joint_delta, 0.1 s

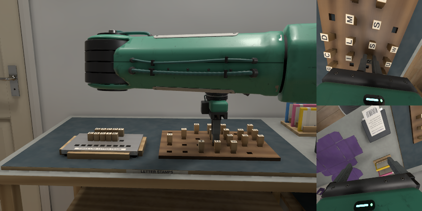R joints 106 8 -87 81 -75 97 -106, 574 64 246, 0 0 -100, 0 100 0, 110. L joints 38 90 -44 120 87 -84 134, 423 484 48, 0 -1 -100, -97 -24 0, 16. Torso joints 575. Base. Camera -357 418 320, 93 30 -22, 30 -95 -1

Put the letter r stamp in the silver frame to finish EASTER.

L504501504500504493500484 B500500500
